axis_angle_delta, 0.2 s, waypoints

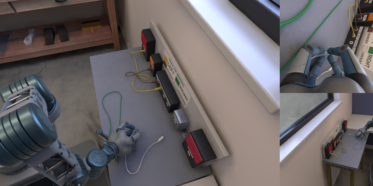R 489 -67 824, 67 39 -63, 74 -39 55, 17, tips 0 -19 156, 17 0 156, 0 18 156, -19 0 156. Base. Camera 410 -312 1556, 23 49 -84, 91 -41 0

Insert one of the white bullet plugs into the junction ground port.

position: 0.7 2.3 -0.1; rotation: 0.00 0.00 1.00 15.0; gripper: 1.6; thumb: 0.0 0.1 0.0; index: 0.0 0.0 0.0; middle: 0.0 0.0 0.0; ring: 0.2 0.0 -0.1
base: 0.0 0.0 0.0
